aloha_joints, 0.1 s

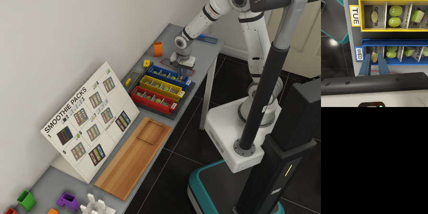R joints -32 20 128 0 32 -104, 402 211 925, 0 0 -100, 70 72 0, 15. Torso joints 505. Base. Camera -616 748 2003, 61 -25 -75, -38 -92 0
[-0.554, 0.341, 2.230, -0.003, 0.566, -1.814, 0.14, 0.505, 0.000, 0.000, 0.000]

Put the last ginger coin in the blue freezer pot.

[-0.554, 0.390, 2.239, -0.002, 0.509, -1.876, 0.13, 0.504, 0.000, 0.000, 0.000]
